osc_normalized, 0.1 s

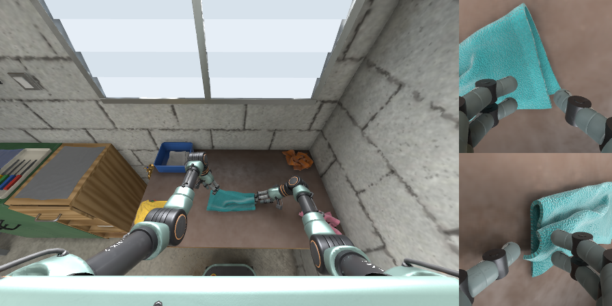R 472 -167 37, 0 64 -76, 1 76 64, 29, tips 0 -23 145, 12 23 146, -12 23 146. L 522 104 75, -14 -16 -98, 54 81 -21, 35, tips 0 26 145, 12 -25 147, -12 -25 147. Base. Head 0 50. Camera 131 -1 858, 64 0 -77, 0 -100 0

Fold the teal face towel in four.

[0.001, 0.034, -0.003, 0.000, 0.000, 0.000, 0.54, 0.000, 0.000, 0.000, 0.000, 0.000, 0.000, 0.000, 0.000, 0.000, 0.021, -0.023, -0.019, 0.020, -0.021, -0.075, 0.46, 0.000, 0.000, 0.000, 0.000, 0.000, 0.000, 0.000, 0.000, 0.000, 0.000, 0.000, 0.000, 0.000, 0.000]
